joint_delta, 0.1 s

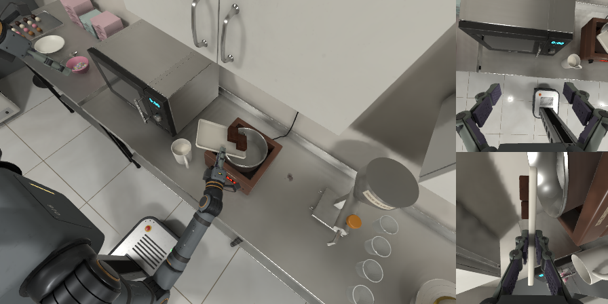R joints -6 14 113 57 -34 68, 587 -155 1102, 87 47 -16, -29 22 -93, 10. L joints 41 102 126 110 -94 -137, 386 340 1376, 43 -3 -90, 9 -99 8, 106. Torso joints 841. Camera 262 -368 1860, 40 23 -89, 60 -79 7

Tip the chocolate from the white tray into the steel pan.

R512529496513502557490 L519458501478461511500
